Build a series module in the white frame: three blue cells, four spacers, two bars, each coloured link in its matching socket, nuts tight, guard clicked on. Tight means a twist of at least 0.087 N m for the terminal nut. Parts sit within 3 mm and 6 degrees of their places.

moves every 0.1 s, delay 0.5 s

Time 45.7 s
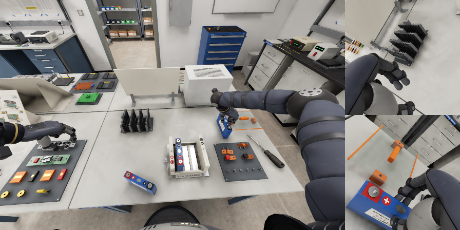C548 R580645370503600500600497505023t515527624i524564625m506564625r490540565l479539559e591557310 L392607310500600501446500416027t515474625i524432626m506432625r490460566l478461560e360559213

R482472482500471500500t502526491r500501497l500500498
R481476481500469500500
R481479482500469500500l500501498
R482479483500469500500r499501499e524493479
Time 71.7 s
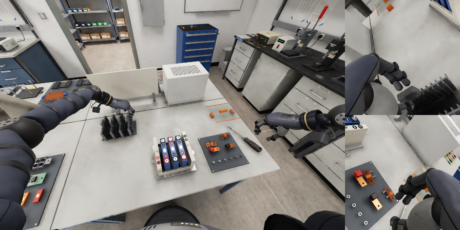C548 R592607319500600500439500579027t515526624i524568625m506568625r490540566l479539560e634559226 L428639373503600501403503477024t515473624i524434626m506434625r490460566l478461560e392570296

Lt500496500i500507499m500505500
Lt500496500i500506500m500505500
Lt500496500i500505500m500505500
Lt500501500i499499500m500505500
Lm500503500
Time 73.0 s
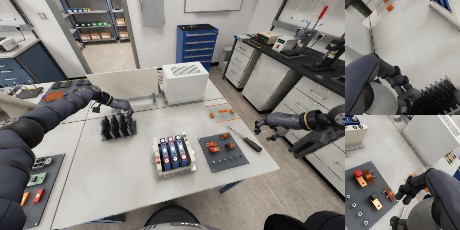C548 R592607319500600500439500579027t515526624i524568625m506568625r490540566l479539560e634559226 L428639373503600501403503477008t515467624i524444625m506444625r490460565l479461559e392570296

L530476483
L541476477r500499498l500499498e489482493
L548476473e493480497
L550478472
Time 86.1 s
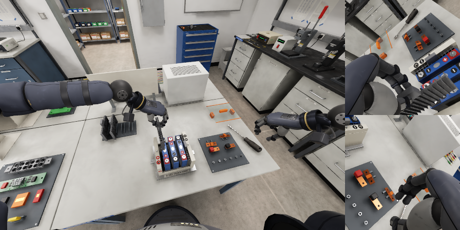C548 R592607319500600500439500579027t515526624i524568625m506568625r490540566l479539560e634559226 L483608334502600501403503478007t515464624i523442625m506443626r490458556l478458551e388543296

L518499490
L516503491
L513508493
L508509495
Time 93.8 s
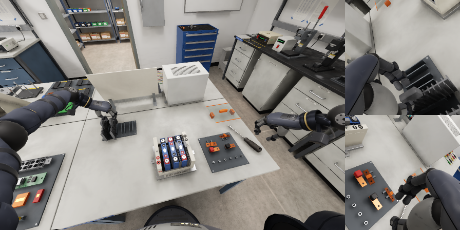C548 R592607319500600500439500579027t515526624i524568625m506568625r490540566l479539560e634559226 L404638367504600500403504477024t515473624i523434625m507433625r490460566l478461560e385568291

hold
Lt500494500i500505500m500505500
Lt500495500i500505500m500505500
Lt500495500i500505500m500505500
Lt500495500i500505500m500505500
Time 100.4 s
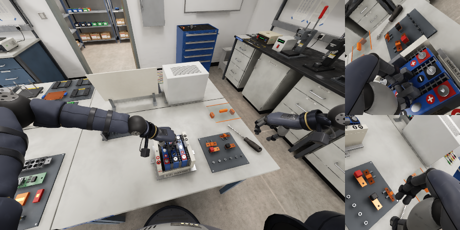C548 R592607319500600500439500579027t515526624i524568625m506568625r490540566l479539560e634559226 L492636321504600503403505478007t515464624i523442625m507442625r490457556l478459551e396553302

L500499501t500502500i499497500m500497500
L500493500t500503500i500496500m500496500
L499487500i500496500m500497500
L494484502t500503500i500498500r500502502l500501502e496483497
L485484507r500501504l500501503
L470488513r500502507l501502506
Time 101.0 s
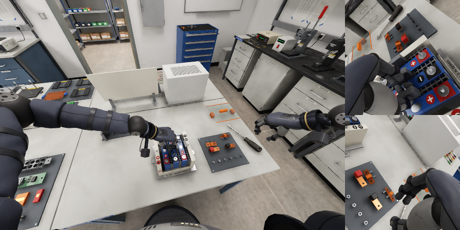C548 R592607319500600500439500579027t515526624i524568625m506568625r490540566l479539560e634559227 L492636321504600503403505478010t515466625i524441626m507441626r490457556l478459551e396554302

L456493518499500500500l500500504
L447496522r500500504l500500502
L445498523r500500502l500500502
L445499523r500500502
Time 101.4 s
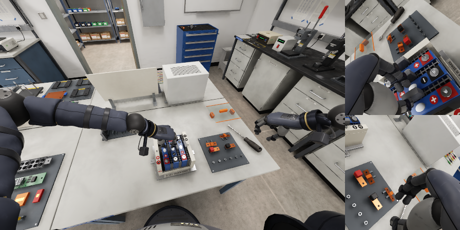C548 R592607319500600500439500579027t515526624i524568625m506568625r490540566l479539560e634559226 L491631321504600504403505478017t515469625i523437626m507437626r490457556l478459551e395549301

L445499524e480510477
L445499524499500501500r500500502l501500501
L446499524l501500501
L445500524
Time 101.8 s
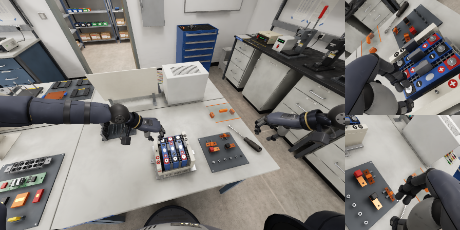C548 R592607319500600500439500579027t515526624i524568625m506568625r490540566l479539560e634559227 L474627329504600503403505478018t515470625i523437626m507437626r490459563l478460556e383547292

L445499524l500501501
L445499523r500501500e499503499
L445499523e502501503
L445498524500500501500e505504507
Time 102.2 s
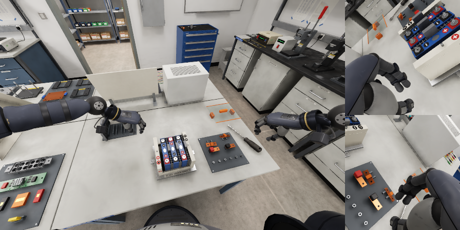C548 R592607319500600500439499579027t515526624i524568625m506568625r490540566l479539560e634559227 L449627340504600502403505478018t515470625i523437626m507437626r490459565l478460558e374553281

L446500524e510506514
L449502523e514508518
L453504520499500501500e519509522
L467509514
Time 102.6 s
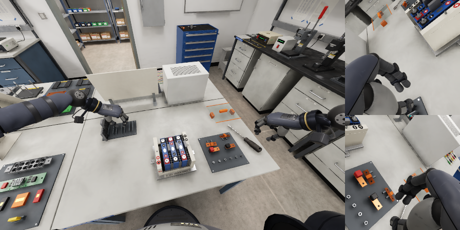C548 R592607319500600500439500579027t515526624i524568625m506568625r490540566l479539560e634559226 L425627350504600502403505478018t515470625i523437626m507437626r490459566l478461559e371556277

L482512508
L492508504
hold
L500500500
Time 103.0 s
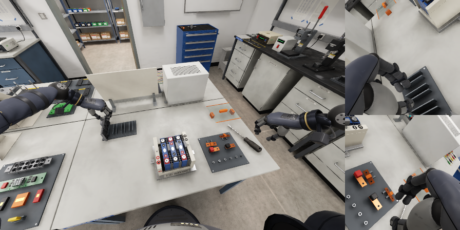C548 R592607319500600500439500579027t515526624i524568625m506568625r490540566l479539560e634559226 L401626360504600502403505478018t515470625i523437626m507437626r490460566l478461560e375558282

hold
hold
hold
hold
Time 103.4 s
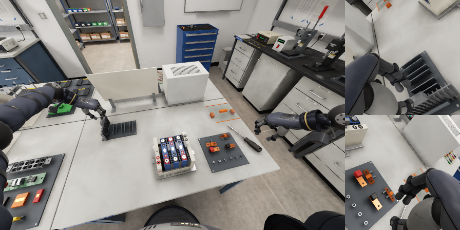C548 R592607319500600500439500579027t515526624i524568625m506568625r490540566l479539560e634559226 L391630364504600501403504478018t515470625i523437626m507437626r490460566l478461560e382563289

L500500501
hold
hold
hold
L500506499t500503500i501497500m500497500
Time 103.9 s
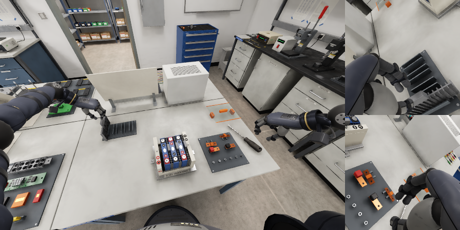C548 R592607319500600500439500579027t515526624i524568625m506568625r490540566l479539560e634559226 L391630365503600501403503478018t515470625i523437626m507437626r490460566l478461560e382563289

L500513499
L500516499500500499500
L500516500i500499500
L500513500
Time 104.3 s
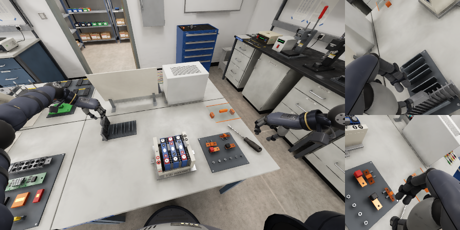C548 R592607319500600500439500579027t515526624i524568625m506568625r490540566l479539560e634559226 L391630365503600501403503478018t515470625i523437626m507437626r490460566l478461560e382563290

L501509500
L500505500
hold
hold
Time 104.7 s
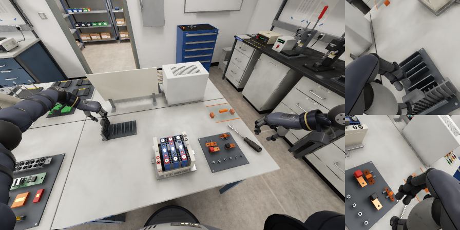C548 R592607319500600500439500579027t515526624i524568625m506568625r490540566l479539560e634559227 L391636365504600501403504478024t515473625i524434626m507434626r490460566l478461560e384565290

hold
Lt500494500i500506500m500506500
hold
Lt500494500i500506500m500506500
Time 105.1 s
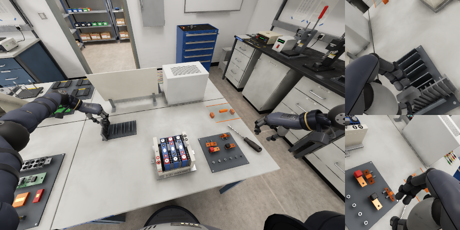C548 R592607319500600500439500579027t515526624i524568625m506568625r490540566l479539560e634559227 L391639365504600501403504478024t515473625i524434626m507434626r490460566l478461560e386568291

Lt500494500i500506500m500506500
Lt500495500i500506500m500506500
Lt500499499i500507499m499501499
Lt501492497i499503498m499503497r500500499
Lt502484495i498505498m499506497r500500497l501499498
Lt502479493i498507497m500508497l501499497
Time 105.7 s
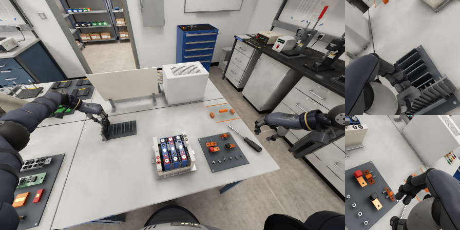C548 R592607319500600500439500579027t515526624i524568625m506568625r490540566l479539560e634559226 L391639365504600501403504478012t515467625i524439626m507440626r490460566l478461560e386568292

Li498508497r500500497
L500495500t502482494i498509497m499509496r500500497l501500498
L500486500r500500497l501500498
L500478499r500500497l500500498
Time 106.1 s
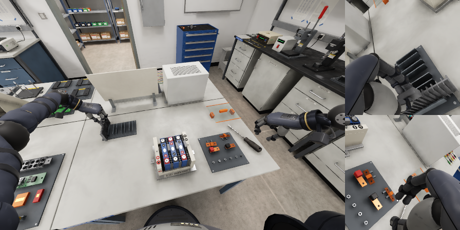C548 R592607319500600500439500579027t515526624i524568625m506568625r490540566l479539560e634559227 L391639365504600501403504478009t515467625i525444626m506442625r490460566l478461560e386568292

L500476498e490483494
L508477495i498509496m500509496r500499497l500500498
L521481489
L533485483r500499498l500499498
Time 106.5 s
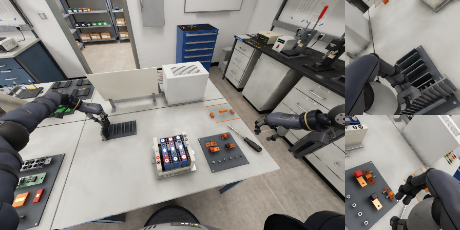C548 R592607319500600500439500579027t515526624i524568625m506568625r490540566l479539560e634559226 L391639365504600501403504478007t515464624i524443626m507442626r490460562l479460556e385568291

L544486477
L550487474e484485480
L552488474t501482493i499509497r500499499l500499499
L552489474
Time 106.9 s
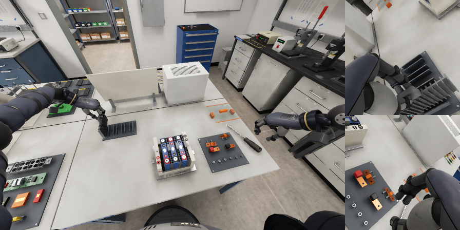C548 R592607319500600500439500579027t515526624i524568625m506568625r490540566l479539560e634559226 L393629364504600501403504478007t515464625i523442626m506443625r490460559l479460554e380561288

L552489474
L551488474r500499499
Re500500501 L551489474e501489502
L552489474e504486506
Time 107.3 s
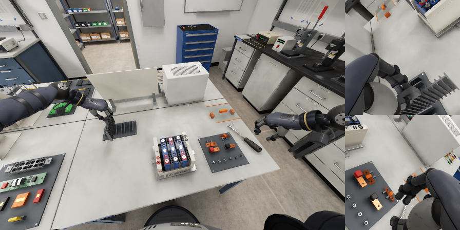C548 R592607319500600500439500579027t515526624i524568625m506568625r490540566l479539560e634559227 L411623355503600501403504478007t515464625i523442625m506443625r490459557l478459552e372556278

L552488474500500500500
L551488474
L551488474
L548490475e518484521
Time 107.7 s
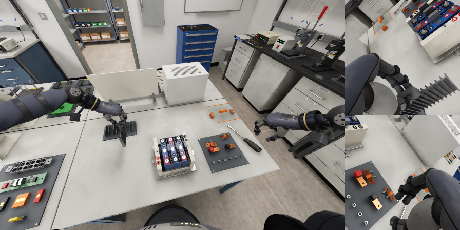C548 R592608319500600500439500579027t515526624i524568625m506568625r490540566l479539560e634559226 L433619343504600501403504478007t515464624i524443625m506443625r490458556l478459551e369552274

L544492477
L536494481
L527497486
L519502490
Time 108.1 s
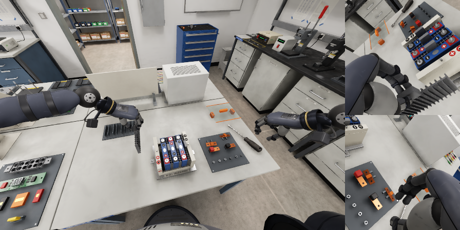C548 R592606319500600500439500579027t515526624i524568625m506568625r490540566l479539560e634559227 L456613332503600501403503478007t515464624i524443625m506443625r490458556l478459551e372545279

L514508493
L508508496
L503504498
hold
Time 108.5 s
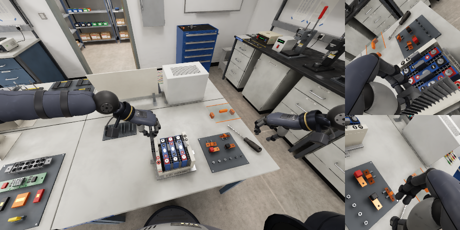C548 R592607319500600500439500579027t515526624i524568625m506568625r490540566l479539560e634559227 L475610322503600501403504478007t515464624i524443625m506443625r490458556l478459551e380540287

hold
hold
hold
L500500500
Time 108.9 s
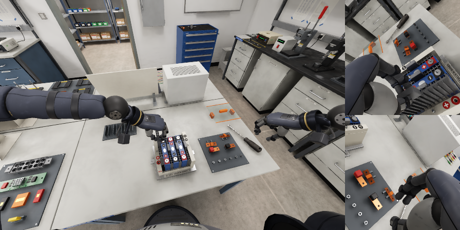C548 R592607319500600500439500579027t515526624i524568625m506568625r490540566l479539560e634559226 L482612318503600501403504478007t515464624i524443625m506443625r490458556l478459551e384539292

L500501500501500500500e501497500
L500503500e502497501
L499504500501499500500
L499504500
L500505499501500499500
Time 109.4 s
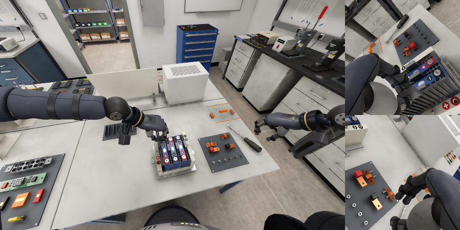C548 R592607319500600500439500579027t515526624i524568625m506568625r490540566l479539560e634559227 L482612318504600501403504478007t515464624i524443625m506443625r490458556l478459551e385539292

L500505500
L499504500
L500503500
L500502500
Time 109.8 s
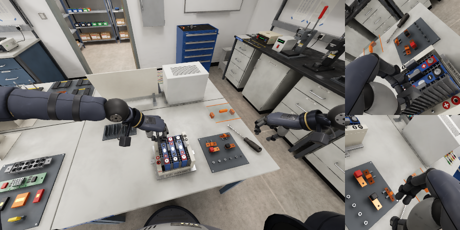C548 R592607319500600500439500579027t515526624i524568625m506568625r490540566l479539560e634559226 L482614318504600502403504477007t515464624i524443625m506443625r490458556l478459551e385539292

hold
hold
hold
hold
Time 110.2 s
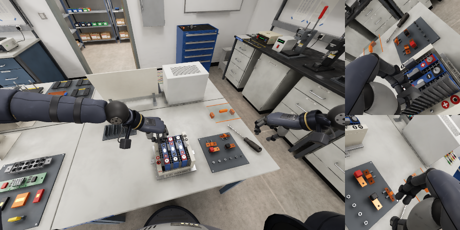C548 R592607319500600500439500579027t515526624i524568625m506568625r490540566l479539560e634559226 L482616318505600503403505477007t515464624i524443625m506443625r490458556l478459551e385540292

L500499499
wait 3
L500509500
L500519500
L500528500
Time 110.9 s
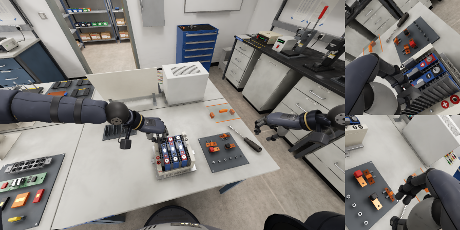C548 R592607319500600500439500579027t515526624i524568625m506568625r490540566l479539560e634559226 L482616318505600503403505477007t515464624i524443625m506443625r490458556l478459551e385540292

L500532500
L500530499e506515506
L499524500t500483494r499499500e506511505
L500517500e502512503
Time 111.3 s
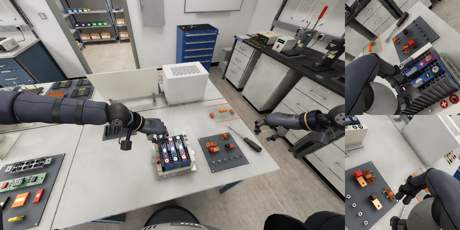C548 R592607319500600500439500579027t515526624i524568625m506568625r490540566l479539560e634559227 L482619318505600503403505477007t515464624i524443625m506443625r490458556l478459551e385541292

L500512499
hold
L499502500
L499501500
